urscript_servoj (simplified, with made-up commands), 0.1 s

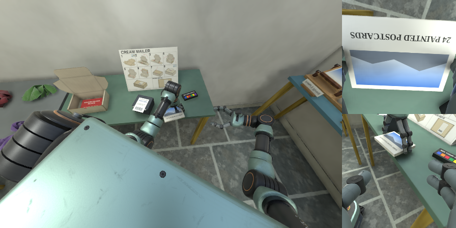R joints 28 2 60 71 -95 -12, 544 -36 124, -9 94 -34, 98 14 12, 79, tips 0 -48 146, 12 48 146, -12 48 147. L joints 16 -2 90 -2 -105 -45, 502 225 37, 1 0 -100, -71 71 -1, 126, tips 0 80 142, 12 -79 144, -12 -78 144. Torso joints 766. Base. Head 28 58. Camera 115 32 713, 46 25 -85, 47 -88 0
right: servoj([0.4909, 0.0349, 1.0450, 1.2466, -1.6626, -0.2041])
right: rq_move(95)
right: set_thumb([0.000, -0.048, 0.146])
right: set_index([0.012, 0.048, 0.146])
right: set_middle([-0.012, 0.048, 0.147])
left: servoj([0.2741, -0.0364, 1.5735, -0.0344, -1.8384, -0.7871])
left: rq_move(0)
left: set_thumb([0.000, 0.080, 0.142])
left: set_index([0.012, -0.079, 0.144])
left: set_middle([-0.012, -0.078, 0.144])
set_torso([0.766])
set_base([0.000, 0.000, 0.0000])
set_head([0.4874, 1.0136])

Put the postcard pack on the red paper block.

right: rq_move(94)
left: servoj([0.2776, -0.0375, 1.5879, -0.0359, -1.8571, -0.7875])
left: set_thumb([0.000, 0.067, 0.148])
left: set_index([0.012, -0.069, 0.147])
left: set_middle([-0.012, -0.066, 0.148])
